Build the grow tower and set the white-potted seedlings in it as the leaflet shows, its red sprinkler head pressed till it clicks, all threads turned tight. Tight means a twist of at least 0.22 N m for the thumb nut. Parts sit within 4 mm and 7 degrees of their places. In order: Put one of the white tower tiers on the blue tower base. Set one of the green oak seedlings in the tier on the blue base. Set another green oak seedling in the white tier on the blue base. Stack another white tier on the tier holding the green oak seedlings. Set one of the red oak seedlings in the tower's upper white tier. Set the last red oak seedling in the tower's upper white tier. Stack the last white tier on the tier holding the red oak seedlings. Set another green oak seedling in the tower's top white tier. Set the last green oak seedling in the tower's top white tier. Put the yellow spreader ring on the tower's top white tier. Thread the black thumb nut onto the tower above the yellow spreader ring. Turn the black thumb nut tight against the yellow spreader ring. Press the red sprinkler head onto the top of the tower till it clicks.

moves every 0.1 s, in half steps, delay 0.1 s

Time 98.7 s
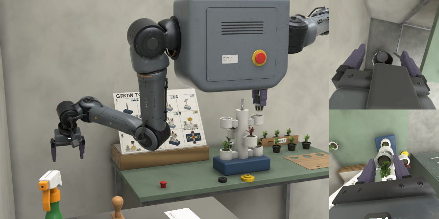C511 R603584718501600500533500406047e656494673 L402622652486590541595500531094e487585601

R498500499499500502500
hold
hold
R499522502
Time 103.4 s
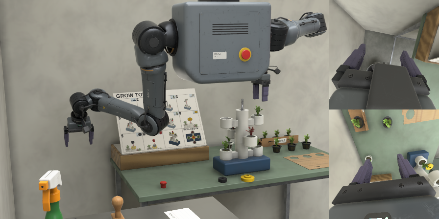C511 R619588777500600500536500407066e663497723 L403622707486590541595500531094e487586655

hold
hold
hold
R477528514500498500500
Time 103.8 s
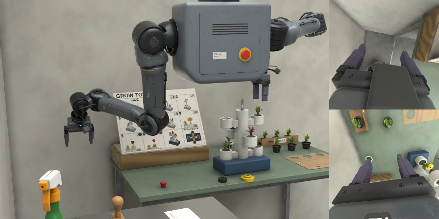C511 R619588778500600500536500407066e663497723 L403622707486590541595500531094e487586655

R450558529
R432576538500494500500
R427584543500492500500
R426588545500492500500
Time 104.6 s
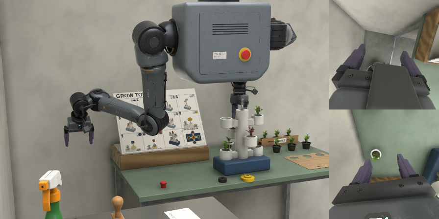C511 R593618793500600499543500410066e632509744 L403622707486590541595500531094e487586655

R457550527500496500500
R479526515
hold
hold
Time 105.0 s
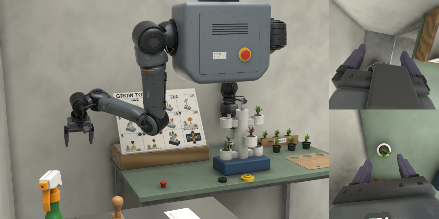C511 R583629798500600499547499411066e617518747 L402622707486590541595500531094e487586655

hold
R500534500502498501500
R500568500
R501578496
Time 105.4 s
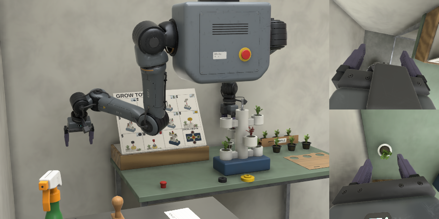C511 R583632799499600500547500412066e616520747 L403622708486590541595500531094e487586656

R498568499
R499552502
R500536500
R502518501
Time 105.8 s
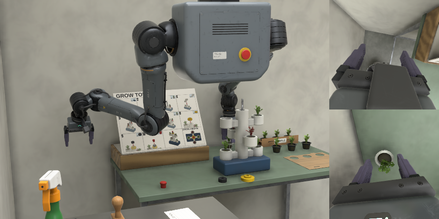C511 R583647799499600500547500412066e609531745 L403622707486590541595500531094e487586655

R502506501
hold
R500500500500500500487
hold
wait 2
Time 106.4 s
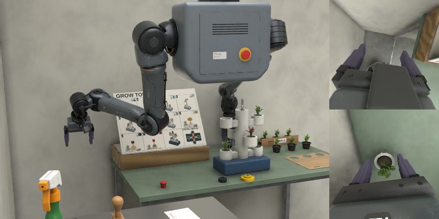C511 R583650799500600500547500412066e608533745 L403622707486590541595500531094e487586655

hold
hold
hold
hold
hold
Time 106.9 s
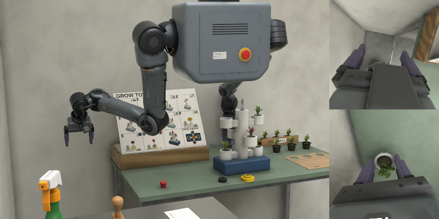C511 R583649799500600500547500412053e608533745 L403622707486590541595500531094e487586655

hold
hold
hold
R500500500500500500497
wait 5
R500500500500500500496
hold
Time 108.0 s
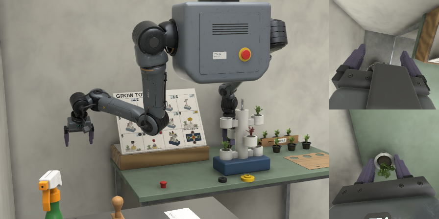C511 R583649799500600500547500412050e608533745 L403622707486590541595500531094e487586655

hold
hold
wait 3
R499464496500494500500
R495428490500482500500
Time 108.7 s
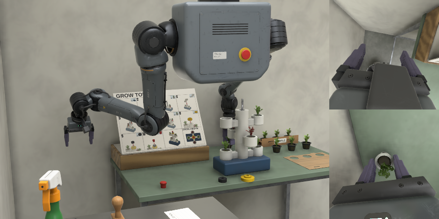C511 R583649799500600500547500412046e608533745 L403622707486590541595500531094e487586655

R491412481500460500500
R485416466500440500500
R482424457498432499500
R482430457498430499500e532446499
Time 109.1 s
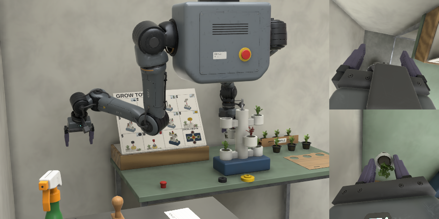C511 R581632794499600501570501429046e619518747 L403622708486590541595500531094e487586656

R481432459500428500500
R482434461500428500500
R480436461498428499500e518456495
R480438463498430499500e516464494
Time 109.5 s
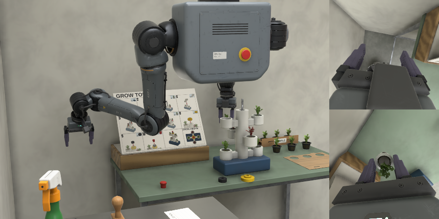C511 R577617785500600501597501476046e625505746 L403622707487590541595500531094e487586656

R479440465500430500500 Le500500500
R479442467500430500500
R478444468498428499500
R473444471498428499500
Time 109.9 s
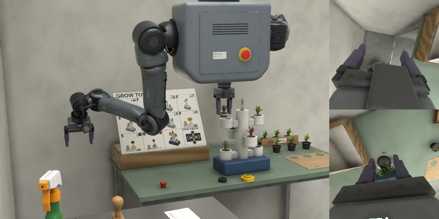C511 R573604777500600500596500530046e628497745 L403622708487590541595500531094e487586656

R469442470500430500500
R467440471500434500500
R468446474500446500500e481456494
R475458480500460500500
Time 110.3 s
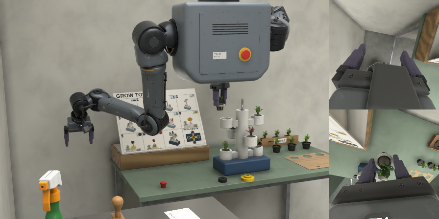C511 R566591770500600500567500574046e626488743 L403622707486590541595500531094e487586655

R486476490498478499500
hold
hold
R500502500500500500500
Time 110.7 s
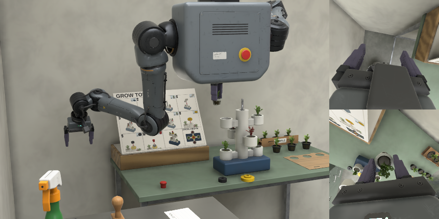C511 R563585768500600500552500586046e624483743 L403622707486590541595500531094e487586655

hold
hold
B498501500
B496502500
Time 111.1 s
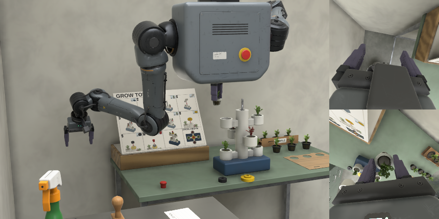C511 R563585768500600500551500586046e624483743 L403622707486590541595500531094e487586655

R499500498 B495503500
B494504500
B493504500
B492504500
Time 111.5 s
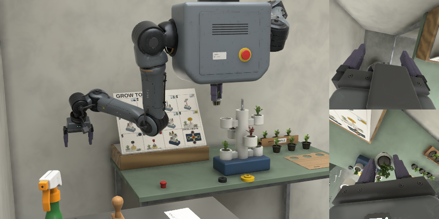C511 R562585765500600500552500586046e623483740 L402622705486590541595500531094e486586653

B492505500
B492505500
B491505500
B491505500
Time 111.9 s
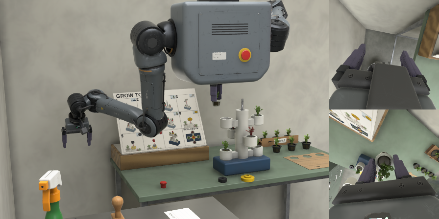C511 R561585761500600500552500586046e623483736 L401622701486590541595500531094e486586649

B492505500
B493504500
B493503500
B494503500
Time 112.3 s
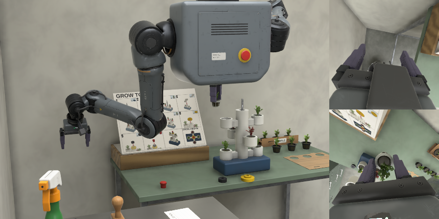C511 R560585757500600500552500586046e622483732 L400622697486590541595500531094e485586645

B495503500
B497502500
B498501500
hold
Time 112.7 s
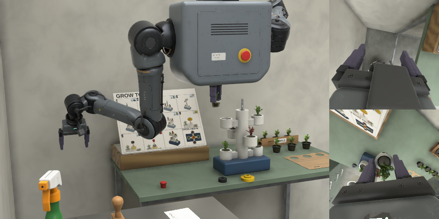C511 R560585754500600500552500586046e621483730 L400622694486590541595500531094e484586642

B499501500
B498501500
B496502500
B495503500
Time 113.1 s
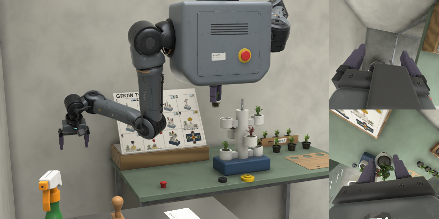C511 R560585754500600500552500586046e621483729 L400622694486590541595500531094e484586642

B494504500
B493504501
B492504501
B492505500
